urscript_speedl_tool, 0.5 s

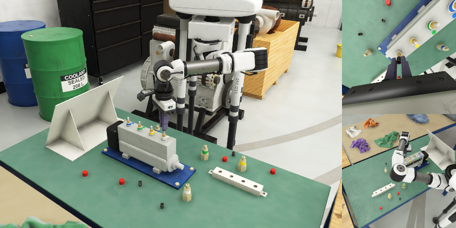R -22 586 967, 0 100 1, -44 -1 90, 13. Base. Camera 809, 1 48 87, 100 -1 0

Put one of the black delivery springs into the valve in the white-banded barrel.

speedl(in_tool([0.001, 0.000, 0.026, 0.00, 0.00, 0.00]), a=5)
rq_move(255)
set_base([0.000, 0.000, 0.000])
